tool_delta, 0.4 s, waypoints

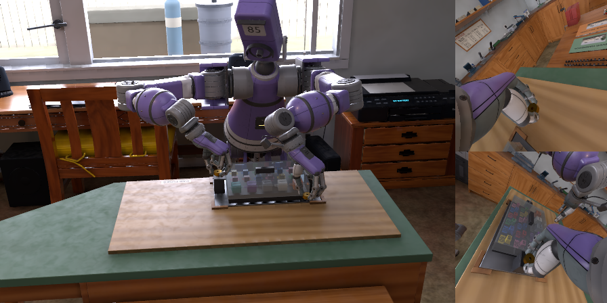R -49 691 1384, 1 100 1, 97 0 -24, 18, tips 14 29 124, 23 62 125, 6 62 125, -10 43 56. L 213 694 1233, 0 100 -1, -82 1 57, 17, tips 14 -29 124, 24 -60 126, 6 -62 125, -10 -41 58. Base. Camera 1633, -1 41 91, 100 2 0

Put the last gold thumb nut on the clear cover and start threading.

R500500501500499501486t501513497i499492497m499494498r500500500 L418534467500498478485t502485496i498508497m500506497r500499498 B500500500
